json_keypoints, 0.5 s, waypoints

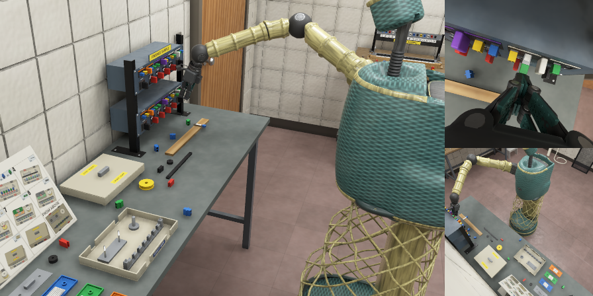R 976 -266 1046, 34 0 -94, 1 -100 0, 0. Base. Camera 83 1638 1851, 30 -83 -46, -93 -35 4
{"arm": {"points": [934.3, -266.8, 1158.5, 975.4, -256.2, 1045.8, 975.6, -276.2, 1045.8]}, "base": [0.0, 0.0, 0.000]}

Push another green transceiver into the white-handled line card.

{"arm": {"points": [967.0, -267.0, 1158.3, 1008.3, -256.5, 1045.7, 1008.5, -276.5, 1045.7]}, "base": [-0.5, 0.0, -0.002]}
